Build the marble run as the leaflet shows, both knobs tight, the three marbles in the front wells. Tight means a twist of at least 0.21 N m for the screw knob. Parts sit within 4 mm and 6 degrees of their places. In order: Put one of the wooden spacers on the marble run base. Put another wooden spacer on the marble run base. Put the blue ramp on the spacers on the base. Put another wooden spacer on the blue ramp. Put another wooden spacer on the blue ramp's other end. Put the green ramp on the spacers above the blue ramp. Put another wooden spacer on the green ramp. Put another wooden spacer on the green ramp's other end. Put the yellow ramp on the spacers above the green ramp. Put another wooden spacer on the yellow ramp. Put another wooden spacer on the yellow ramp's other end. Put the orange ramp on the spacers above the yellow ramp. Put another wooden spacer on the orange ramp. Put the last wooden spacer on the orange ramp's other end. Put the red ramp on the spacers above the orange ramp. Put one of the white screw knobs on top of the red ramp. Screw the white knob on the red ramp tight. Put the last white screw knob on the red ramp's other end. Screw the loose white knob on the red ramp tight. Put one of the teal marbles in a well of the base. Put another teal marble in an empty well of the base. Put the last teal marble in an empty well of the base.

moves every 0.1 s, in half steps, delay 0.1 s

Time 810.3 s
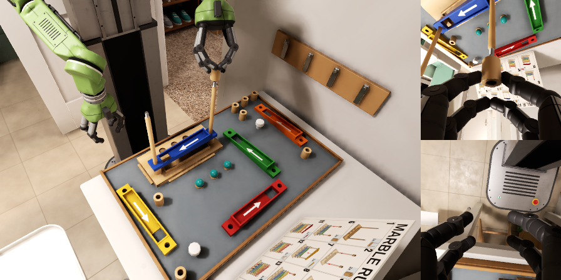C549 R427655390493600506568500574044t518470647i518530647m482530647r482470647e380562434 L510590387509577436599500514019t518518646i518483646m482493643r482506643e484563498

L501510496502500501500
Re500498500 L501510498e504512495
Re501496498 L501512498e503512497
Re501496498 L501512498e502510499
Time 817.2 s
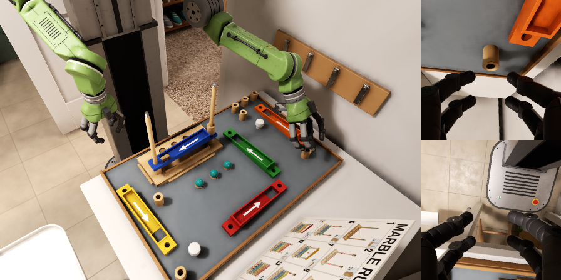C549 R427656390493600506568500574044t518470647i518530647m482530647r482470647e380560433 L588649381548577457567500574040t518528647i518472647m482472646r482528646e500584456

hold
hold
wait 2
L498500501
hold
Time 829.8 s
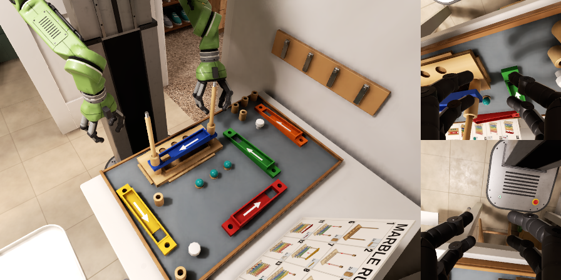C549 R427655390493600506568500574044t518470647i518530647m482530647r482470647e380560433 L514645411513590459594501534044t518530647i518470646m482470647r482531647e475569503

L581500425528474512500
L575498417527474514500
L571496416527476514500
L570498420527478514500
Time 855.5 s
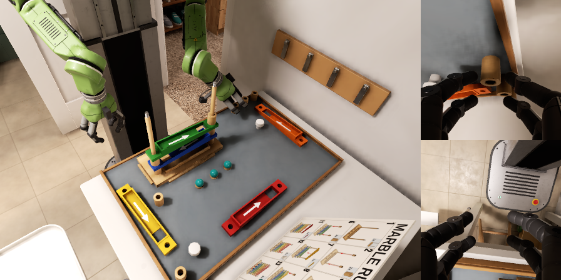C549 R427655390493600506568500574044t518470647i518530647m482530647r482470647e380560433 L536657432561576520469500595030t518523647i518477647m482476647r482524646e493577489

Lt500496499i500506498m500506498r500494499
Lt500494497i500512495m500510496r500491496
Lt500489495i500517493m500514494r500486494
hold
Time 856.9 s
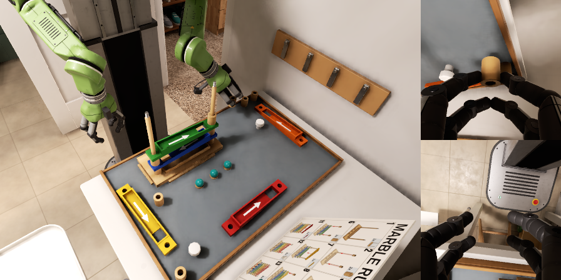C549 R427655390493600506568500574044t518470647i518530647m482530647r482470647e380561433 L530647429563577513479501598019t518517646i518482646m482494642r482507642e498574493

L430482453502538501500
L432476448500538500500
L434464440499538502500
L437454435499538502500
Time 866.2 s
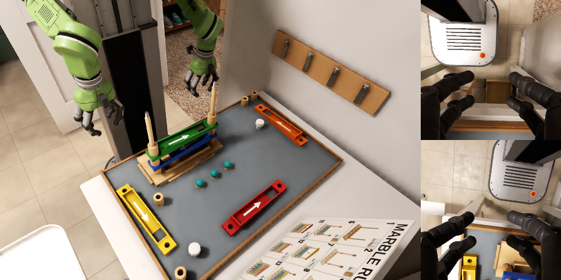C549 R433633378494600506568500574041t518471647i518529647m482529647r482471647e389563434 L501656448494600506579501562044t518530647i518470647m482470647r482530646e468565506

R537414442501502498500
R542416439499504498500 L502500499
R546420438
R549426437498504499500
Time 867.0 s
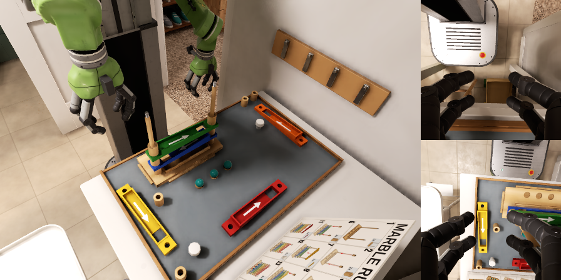C549 R452602351497600504572500570041t518471647i518529647m482529647r482471647e410558409 L501656448494600506579501562044t518530647i518470647m482470647r482530646e467565505

R544570433497502497500
R538582438
R535588441497500497500
R533590443495500496500
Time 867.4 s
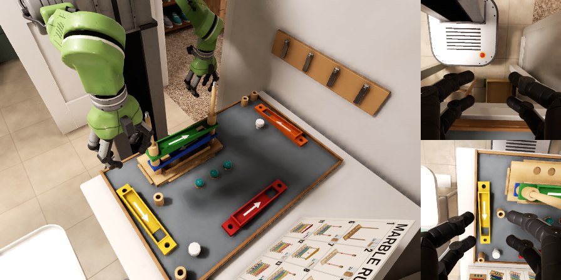C549 R462615336498600503573499569041t518471647i518529647m482529647r482471647e419565396 L501656448494600507579501562044t518530647i518470647m482470647r482530646e467565505

R530592446495502496500
R529592448
R526590451495502496500
R523584456
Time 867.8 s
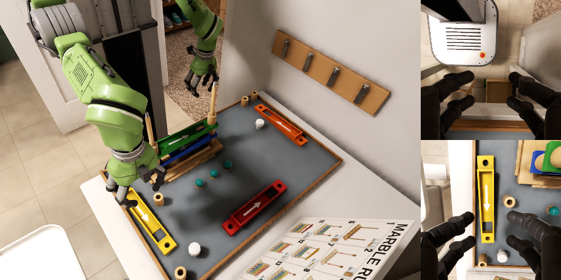C549 R469634324499600502573499568041t518471647i518529647m482529647r482471647e426572386 L501656448494600507579501562044t518530647i518470647m482470647r482530646e467565505

R514572471
R508558486
R501536498
hold
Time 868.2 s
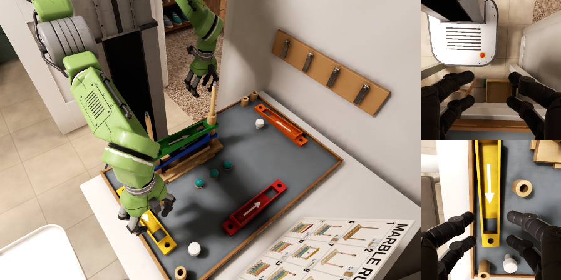C549 R473649317500600501574499567041t518471647i518529647m482529647r482471647e430575380 L501656448494600507579501562044t518530647i518470647m482470647r482530646e467565505

hold
R499500502
hold
hold
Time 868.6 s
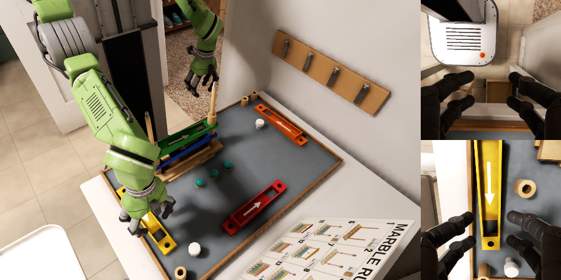C549 R473651317500600500574500567041t518471647i518529647m482529647r482471647e430576380 L501656448494600507579501562044t518530647i518470647m482470647r482530646e467565505

hold
R498500501 L498498499
hold
hold
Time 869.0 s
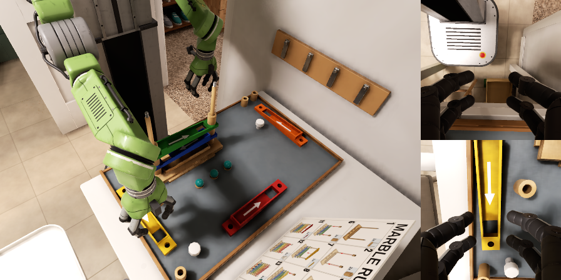C549 R473651317500600500574500568041t518471647i518529647m482529647r482471647e430576380 L501656448494600507579500562044t518530647i518470647m482470647r482530646e468565506

hold
R500516500
R498534499
R498542499
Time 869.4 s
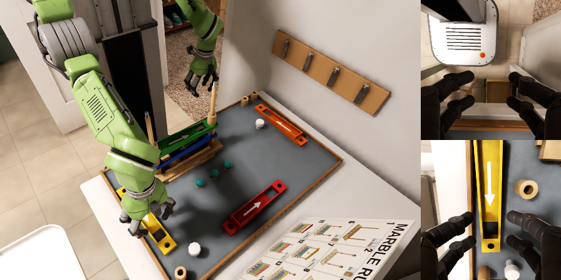C549 R472654318500600500574500568041t518471647i518529647m482529647r482471647e430576380 L501656448494600507579501562044t518530647i518470647m482470647r482530646e468565506

R501540498
R500538500
R499530502
R499518504
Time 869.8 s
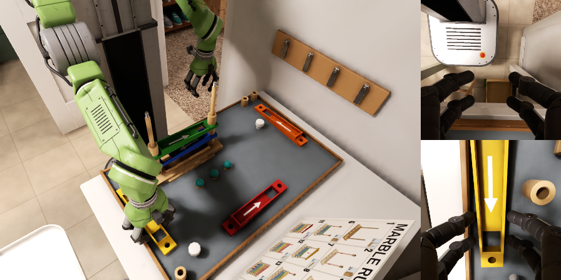C549 R472661317500600500574500567040t519473646i518529647m482529647r482471647e431577378 L501655448494600507579501562044t518530647i518470647m482470647r482530646e468565506

Rt500503501i500495500m500495500r500505500
Rt500503501 L501500498
Ri500495500m500495500r500505500
Rt500504501i500500499m500496500r500504500
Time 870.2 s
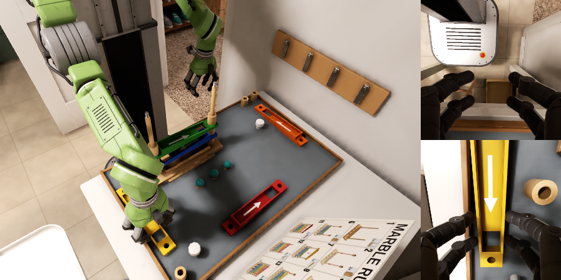C549 R472661317499600499574502568036t519473646i518526647m482525647r482475647e432577378 L501656448494600506579501562044t518530647i518470647m482470647r482530646e468565506

Ri500501500m500499500r500501500
hold
R500518506t500501500i500498500m500497499r500503499
Rt500512496i500480494m500480493r500520493
Rt500524491i500465485m500464484r500536484
Rt499530488i500460479m500459478r500542478
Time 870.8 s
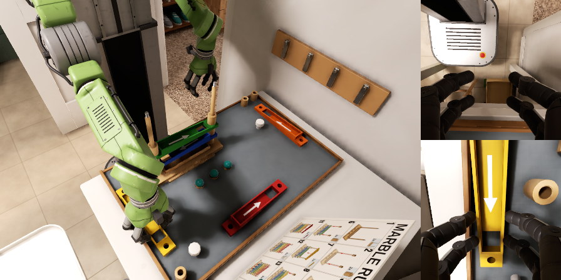C549 R472662317499600499574502568034t519474646i518524647m482523646r482476647e432577378 L501656448494600506579501562044t518530647i518470647m482470647r482530646e468565506

Rt499529487i500461479m500460478r500542478
Rt499528488i500462480m500464481r500538481
R498518506504500501500t500526489i500464482m500466483r500536482
Rt500525490i500466483m500467484r500535483
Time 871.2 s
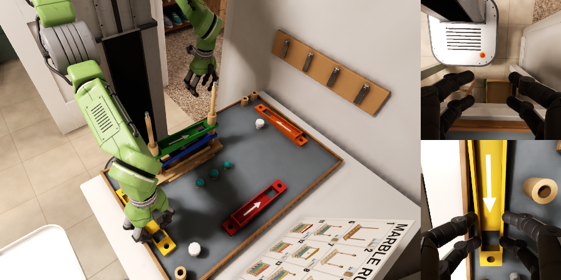C549 R473661317501600498574501567030t519476646i518522646m482519645r482479645e431577378 L501656448494600506579501562044t518530647i518470647m482470647r482530646e468565506

Rt500524490m500468484r500534484
R498504506i500467484m500469485
R498482506i500468485r500533485
R502450501504506501500t500523491
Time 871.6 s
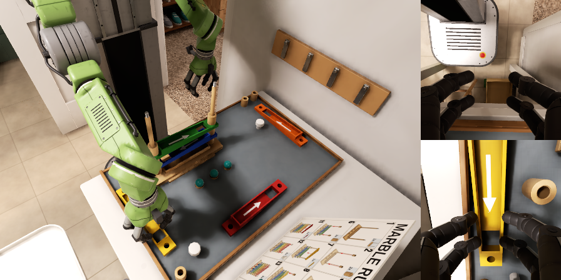C549 R473661317500600499574501567029t519477645i518522646m482519645r482479646e431577379 L501656448494600507579501562044t518530647i518470647m482470647r482530646e468565506

R505420495502516501500t500516494i500474488m500471486r500532485e499490502 Le500498500
R510410493500526500500t500513495i500478490m500475489r500528488
R513414491500532500500t500511496i500481492m500479491r500525490
R514416487502536501500t500509497i500484494m500482493r500522492
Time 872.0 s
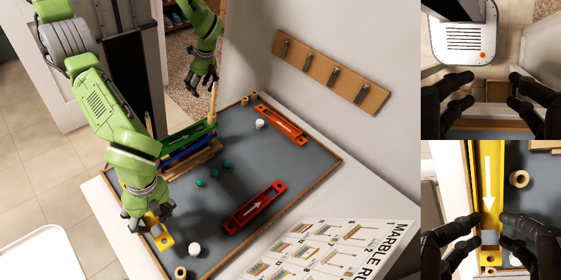C549 R474645316500600499583500556021t519481644i518518645m482518645r482479646e431575380 L501655448494600507579501562044t518530647i518470647m482470647r482530646e468565506

R514420487501538502500t500507498i500486495m500484494r500519493
R516420486501538502500t500506498i500488495m500486494r500518493
R516422488502536501500t500504498i500490496m500488495r500516494
R516420488500536500500t500503499i500492497m500490496r500514495
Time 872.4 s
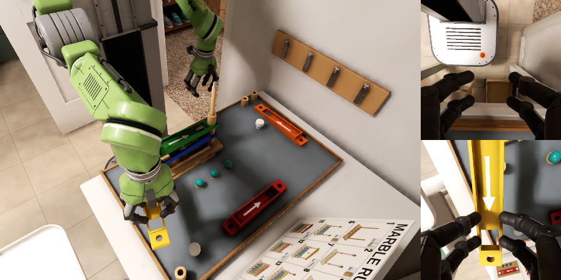C549 R478628313499600500595501531021t519481645i518518645m482518645r482479646e433569377 L501655448494600507579501562044t518530647i518470647m482470647r482530646e468565506

R513422489499538502500t500502499i500494498m500491497r500512496
R513422491499538502500
R514424496500536500500m500492497e514464485
R513430512502536501500e510470493
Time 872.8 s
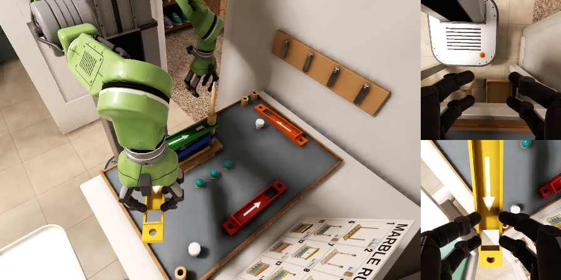C549 R481611311498600499600502503021t519481645i518518645m482518645r482479647e436561373 L501656448494600507579501562044t518530647i518470647m482470647r482530646e468565506

R512440532502538501500e503468511 Le503506503
R507452556499538502500m500491497
R503462578499538502500
R497470591502538501500
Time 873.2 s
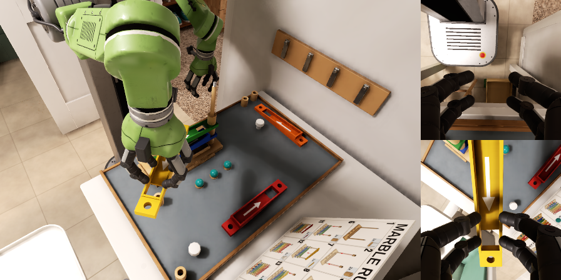C549 R483599319498600499597502476021t519481645i518518645m482518645r482479647e437555375 L501656448494600507579500562044t518530647i518470647m482470647r482530646e468565506

R490480595502536501500e465494557
R488488594502536501500e464506554
R492492589502538501500e466506547
R497494584502538501500e468500541
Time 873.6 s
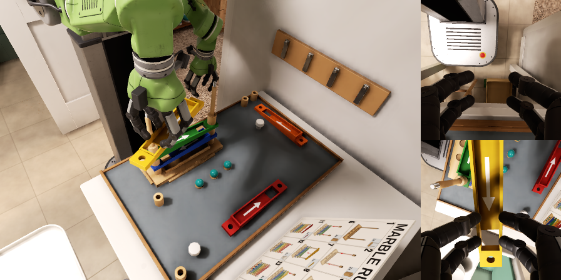C549 R481595339498600500587502450021t519481645i518518645m482518645r482479647e429553388 L501656448494600506579501562044t518530647i518470647m482470647r482530646e468565506

R500494583501538502500e469498535
R500494583501536502500e471498529
R500498581502534501500e470500525
R503506571504526501500e476504518
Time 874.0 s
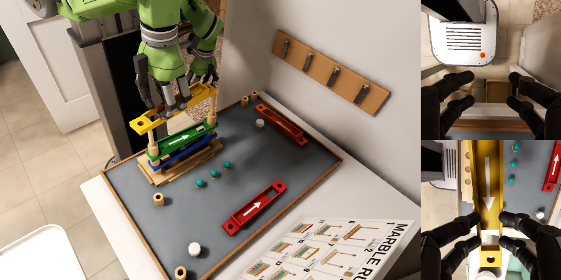C549 R481593357497600500570502428021t519481645i518518645m482518645r482479647e422554396 L501656448494600507579501562044t518530647i518470647m482470647r482530646e468565506

R503514557502516501500e482514512 Le500500500
R502514538502508499500e488514507
R501510517e495506503
Rt500502500i500492498m500490497r500512496e500504500
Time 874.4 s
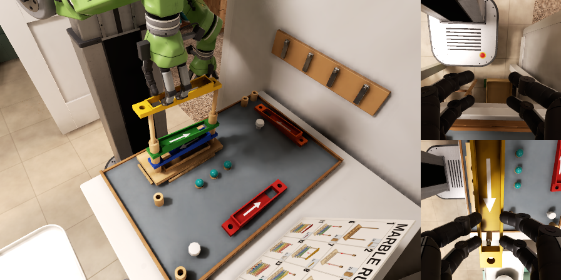C549 R481594366498600500561502421022t519482644i518519645m482519646r482479646e418556399 L500655448494600507579500562044t518530647i518470647m482470647r482530646e468565506

Ri500491497m500488496r500513495
Rt500503499
Rt500502499m500489496r500512496
R505504512502498499500t500501500i500493498m500490497r500511497
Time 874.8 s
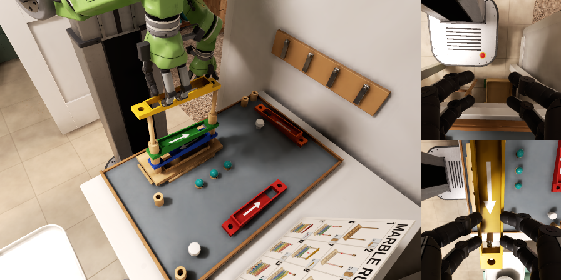C549 R482595366498600501561502421021t519482644i518520645m482519646r482480646e418556399 L501656448494600507579500562044t518530647i518470647m482470647r482530646e468565506

R508500515505498495500m500491497r500510497
R510500517507498491500t499500500i500494498
R510500517507498490500m500492497r500509497
R506502516t500496502i500502502m500502501r500499501
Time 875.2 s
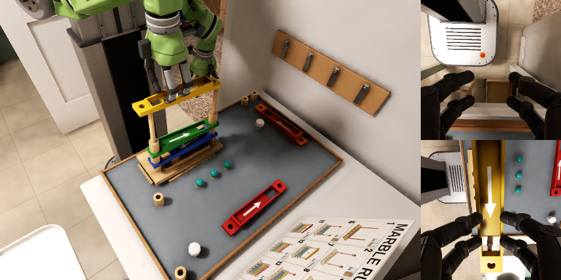C549 R483594368502600503561501421021t518482644i518519645m482519645r482480646e417556399 L501655448494600507579500562044t518530647i518470647m482470647r482530646e468565506

R504502509503498497500m500503501
Rr500498501
Rm500502501r500499501
Ri500501500
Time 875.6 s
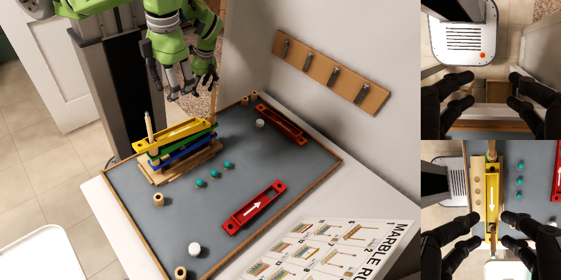C549 R484594371504600505562501422026t518479646i518521647m482522646r482478647e416557400 L501656448494600506579501562044t518530647i518470647m482470647r482530646e468565506

hold
Rt500498500i500502500m500501500r500499499
R491508504500494500500t500493500i500507500m500506500r500493499
R481520507500486500500t500492500i500508500m500508500r500492500
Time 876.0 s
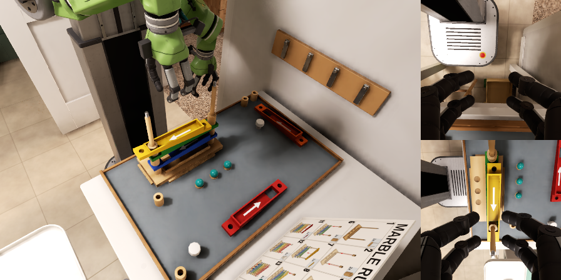C549 R484594370504600505563501422029t518478647i518522647m482523647r482478647e416557400 L501655448494600507579501562044t518530647i518470647m482470647r482530646e468565506

R472530511500478500500r500493500
R465538513501470498500
R459544513501466498500
R456548515500466500500
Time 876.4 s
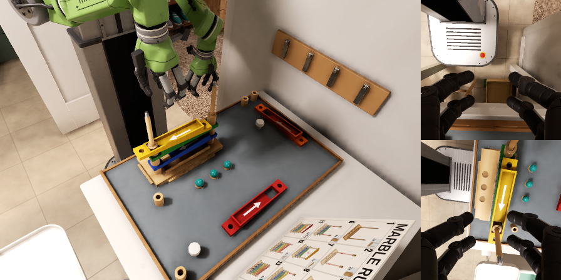C549 R477601373504600505576501435043t518470647i518529647m482530647r482470647e411561403 L501656448494600506579501562044t518530647i518470647m482470647r482530646e468565506

R456548515500466500500
R456548515500464500500
R458548515500464500500
R458548515502464501500e464526523 Le500498500
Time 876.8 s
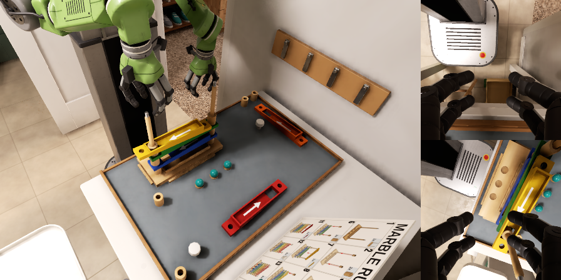C549 R467612376503600506590500457043t518470647i518530647m482530647r482470647e402567408 L501655448494600506579501562044t518530647i518470647m482470647r482530646e468565506

R458548515502466501500
R456548515500466500500
R456546515500464500500
R458548515500464500500
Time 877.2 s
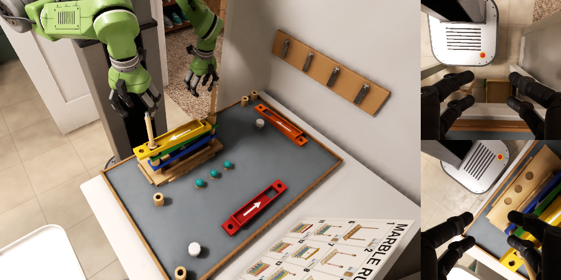C549 R458622380501600507598500482043t518470647i518530647m482530647r482470647e394572413 L501655448494600507579501562044t518530647i518470647m482470647r482530646e468565506

R458548515500464500500
R456548515502464501500
R456548515502464501500
R458546515500466500500
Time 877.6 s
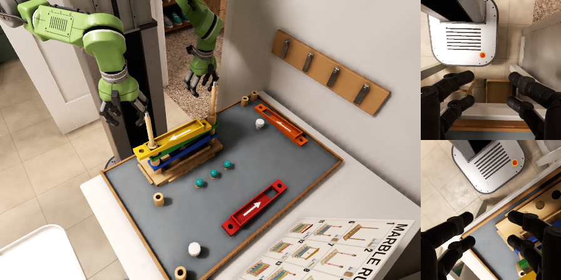C549 R449633383499600508600500509043t518470647i518530647m482530647r482470647e386572420 L501655448494600506579501562044t518530647i518470647m482470647r482530646e468565506

R458546515500466500500
R456548515500464500500
R458548515500464500500
R458546515500464500500
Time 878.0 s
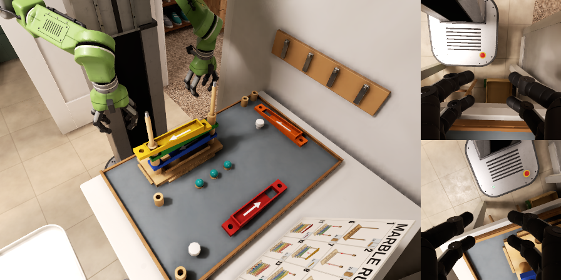C549 R439643386497600508594500535043t518470647i518530647m482530647r482470647e381570426 L501655448494600506579501562044t518530647i518470647m482470647r482530646e468565506

R459544513500466500500
R461542514500468500500
R470534512500474500500
R477526508500480500500
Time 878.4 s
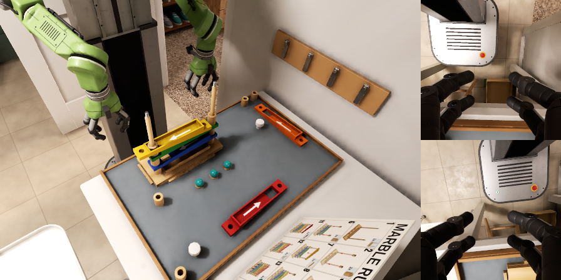C549 R430653390495600507582500557043t518470647i518530647m482530647r482470647e378568432 L501655448494600506579501562044t518530647i518470647m482470647r482530646e468565506

R487514503
R496506501500496500500
hold
hold
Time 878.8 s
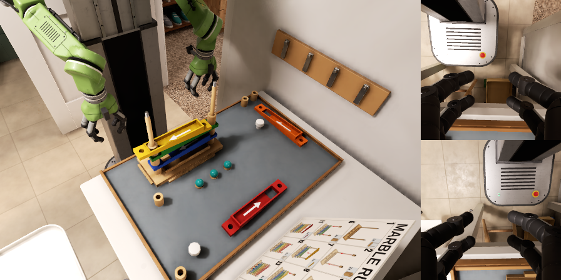C549 R428655391495600507578500562043t518470647i518530647m482530647r482470647e378567435 L501655448494600506579501562044t518530647i518470647m482470647r482530646e468565506

hold
hold
B499499498
B497494487
B493487470
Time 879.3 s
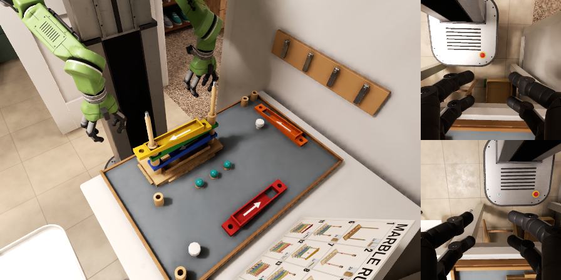C549 R428655391495600507578500562043t518470647i518530647m482530647r482470647e378567435 L500656448494600506579501561044t518530647i518470647m482470647r482530646e468565506

B489481454
B486476442
B484472435
B484471433
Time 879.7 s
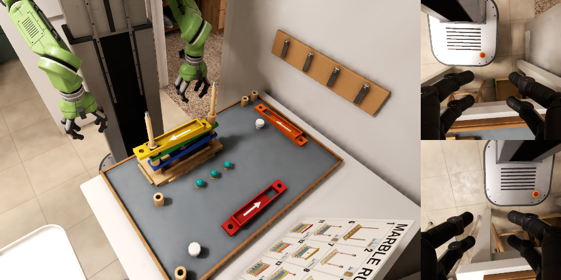C549 R410655392496600508587500550043t518470647i518530647m482530647r482470647e369567443 L490656438495600507587501549044t518530647i518470647m482470647r482530646e467565501

B485473437
B487478446
R506498500 B490484459
B494490476
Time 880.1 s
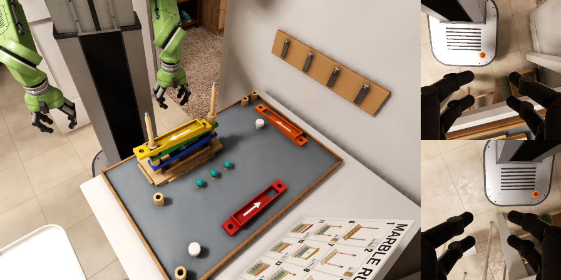C549 R387656398498600508594499534043t518470647i518530647m482530647r482470647e356567455 L474655429497600508594500533044t518530647i518470647m482470647r482530646e463565494

hold
hold
hold
hold
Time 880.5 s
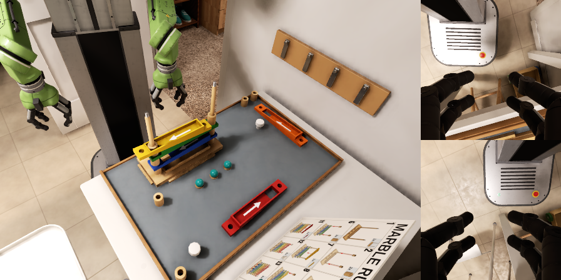C549 R385655399498600508595500531043t518470647i518530647m482530647r482470647e354567458 L473656428497600508595500531044t518530647i518470647m482470647r482530646e462565493

hold
hold
hold
hold
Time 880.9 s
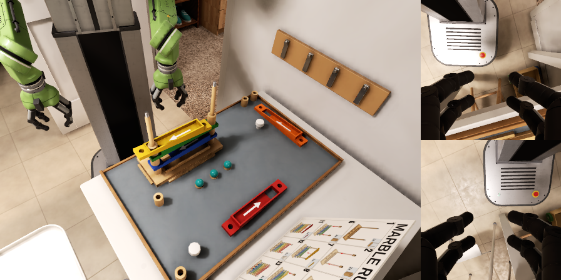C549 R385655399498600508595500531043t518470647i518530647m482530647r482470647e354567458 L473655428497600508595500531044t518530647i518470647m482470647r482530646e463565493

hold
hold
R518496495500508500500t500499500i500501500
R538494490498518499500
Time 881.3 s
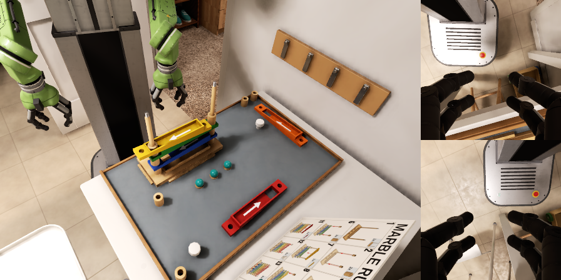C549 R385655399498600508595500530043t518470647i518530647m482530647r482470647e354567458 L473656428497600508595501531044t518530647i518470647m482470647r482530646e463565493

R556492485496526499500
R569488482496532499500
R578486482498536499500
R582486483498538499500
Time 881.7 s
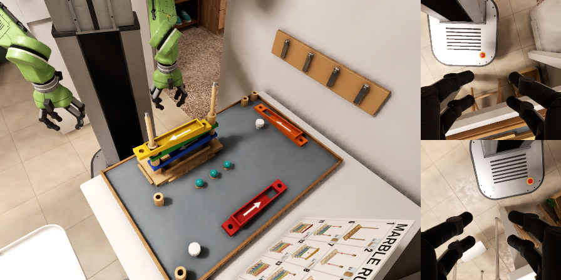C549 R398653396499600506599500511045t518470647i518530647m482530647r482470647e344570444 L473655428497600508595500531044t518530647i518470647m482470647r482530646e463565493

R584486482496538499500
R584486482496538499500
R584482482498538499500
R585480480498538499500
